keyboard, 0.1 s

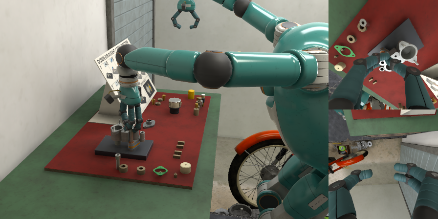R 112 312 1797, -1 100 0, -98 -1 18, 42, tips 0 -30 129, 12 29 130, -12 29 130. L -102 496 1023, 0 100 1, -58 0 81, 0, tips 0 11 145, 12 5 140, -12 -12 147. Base. Camera 610, 1 39 92, 100 -2 0

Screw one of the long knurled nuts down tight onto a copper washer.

R> x1 L> e6
